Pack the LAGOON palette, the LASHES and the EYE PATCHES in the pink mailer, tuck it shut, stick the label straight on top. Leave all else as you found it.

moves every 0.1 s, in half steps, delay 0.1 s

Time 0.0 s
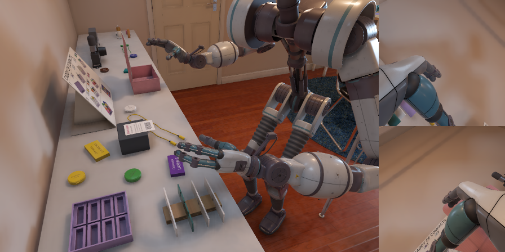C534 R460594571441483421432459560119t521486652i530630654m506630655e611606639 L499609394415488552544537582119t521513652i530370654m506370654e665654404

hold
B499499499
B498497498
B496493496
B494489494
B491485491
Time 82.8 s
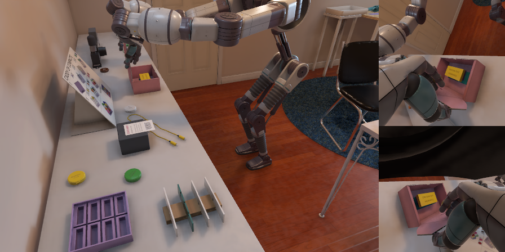C534 R405608618474593475575503434053t521522653i530595654m506595655e482589705 L421607563465593506476497403050t522476653i530407655m506406654e539561521

R507500499497524501500t500501500i500499500m500499500e510526535 L507498504501476503500t500501500i500501500e533494466
R510500499497528501500t501506499i500496499m500497499 L507500504501472503500t500499500i500501500e533496466
R512500500499532502500t501514498i500492499m500495499 L509500508501468503500t501493499i500505499m500502500e537494463
R513500498499532502500t502521496i500487498m500492498 L510500510501466503500t502487498i500508499m500504499
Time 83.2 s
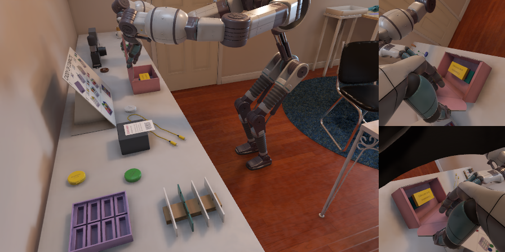C534 R406608618469593479563503422047t521525653i530591654m506595654e483593710 L423607564463593499493496400050t520477653i530408655m506405654e544560516

R514500496499532502500t502521495i500489498m500492498 L510500510501468503500t502480496i500511498m500507499
R513500493497532501500t502513497i500494499m499495499 L509500512502468501500t503477495i500512497m500508498
R514500492498532499500t501510498i500495499m499493499 L507500513503468499500i500509498
R512500491501532498500t501506499i500497500m500494500 L506498515501468498500t501489497i500503499m500503499
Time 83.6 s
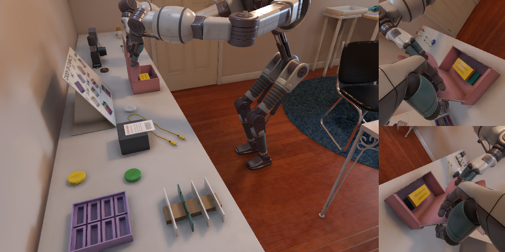C534 R409608618465593488540503408021t522541650i530579652m506586653e486600718 L425607566464593490519497402020t523458650i530423651m506412653e552557509

R513500489501532498500m500495500 L505498516501468498500t501491498i500504500m500506500e509474492
R511500488499530497500t500503500i500501501m500499501 L503498515501470498500t500493499
R510500490500530496500t500505499i500498500m500497500 L503496515502470497500t501491498i500505500m500505500
R508500486500530496500t501506499 L501498514502470497500t501493498
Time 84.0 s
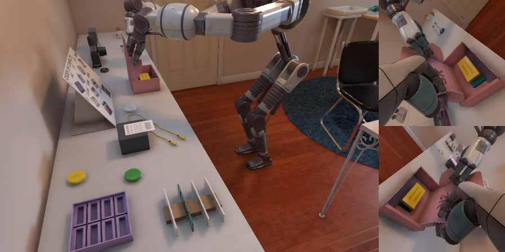C534 R411608616465594496518503402017t521542651i530577652m506581653e488602719 L426607568469594483541497409011t522454650i530427651m506418653e553553508

R508500486498528495500t502510498i500495499m500496499 L498498515504470498500t501493498
R506500485499528493500t503515496i500492498m500495499 L497498514505472496500t501495499
R505498487499524493500t503514495i500492498m500496499 L498498512505476496500t502488497i500506499m499506500e492480507
R504498493499510497500t502512495 L501498507504492498500t502487496i500507498m500506499
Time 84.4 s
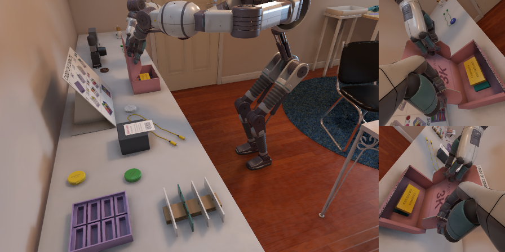C534 R412608614469595503499502400001t522551649i530570651m506575652e488603718 L426607571476595480558498419004t522450649i530430651m506421652e553549509

R503500502497492501500t502513495i499492498m500495499 L503498502502508501500t502486495i500508498m500507499
R502500504499482502500m500496500 L505500498501518503500t503485495i500510497m500506499
R502500504499480502500t502513496i500491498m500496500 L505500498501520503500
R503498502499480502500t503515495i500490497m500496500 L505500498499520502500t502484494i499512496m500503499
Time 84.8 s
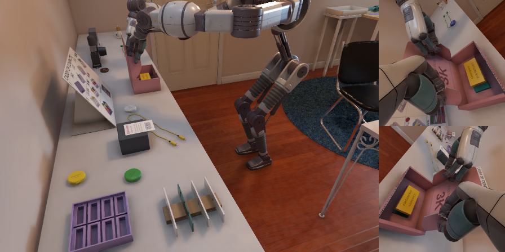C534 R413608614468595499508501400000t522551649i529569652m506571652e488604718 L427607571473595483551499414000t522449650i530431652m506429652e554551508

R504500505499480502500t503516494i500489496m500496499 L504500498499520502500t502483493i499513495m500503499
R504500505499480502500t502517494i500488496m500496499 L503500499499520502500
R502500504499480502500t502518493 L504500498501520503500t503482493m500503500
R503500502499480502500i499487495m500496499 L505500498501520503500i499513495
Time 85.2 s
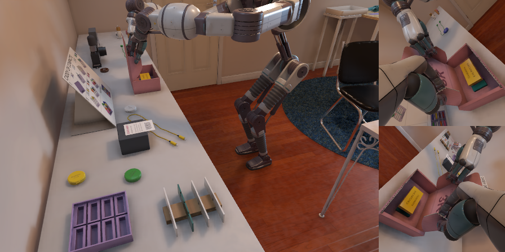C534 R414608616467594493521500402000t522551650i530569653m506569652e488604719 L427607570469594487538500408000t522449650i530431652m506430652e554554507

R503502502499480502500t502519493m500496499 L505502498499518502500t503481493i499514495e503506499
R510504503498488508500i499486495 L510504503496512507500i500515495m500503499
R517508503497494514500 L517506507495506513500
R529516505494498522500t502520492i500485494m500496498 L526514510493502521500t503479492i500515494m500503499
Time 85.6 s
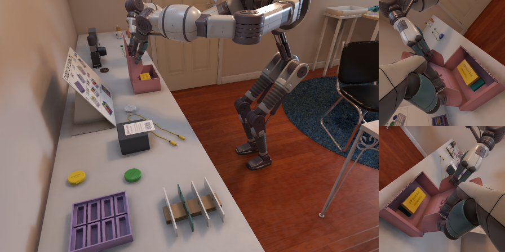C534 R415608616463592488529500404000t522551651i529569653m506568652e489606722 L429607571463592488531500405000t522450651i530432653m506431652e557555505

R535522508493498528500 L533522512491502527500
R538528510491500532500 L537528512488502533500
R538534510490500534500 L537532512489502535500e556508465
R536540509492498535500 L536538513489502535500
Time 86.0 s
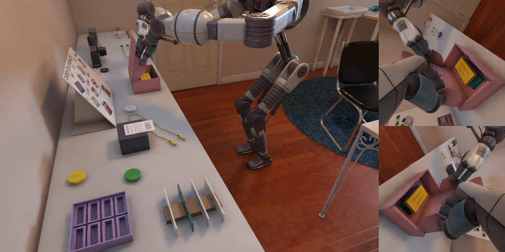C534 R422612618444581483529499404000t522551651i529569653m506568652e498616734 L436611572444581482531500405000t522449651i530431653m506432652e568557498

R533544507491498536500 L534542512489502535500
R529548505491498536500 L530546512489502535500
R527550506491498536500 L526548510489502535500
R523552504492498535500 L523550508488502534500
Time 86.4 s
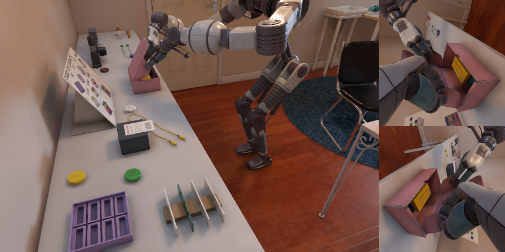C534 R428618620425562477529500404000t522551651i529569653m506568652e511627745 L442618575425562477530500405000t522449651i530431654m506432652e578566494

R519554504492498535500m500498500 L520550509488500534500t502479491i499516493m500501500e541590496
R515552502493500533500 L517546507488500533500
R512546502493500528500 L512540507491502527500
R507532499496498516500 L507526504495502518500
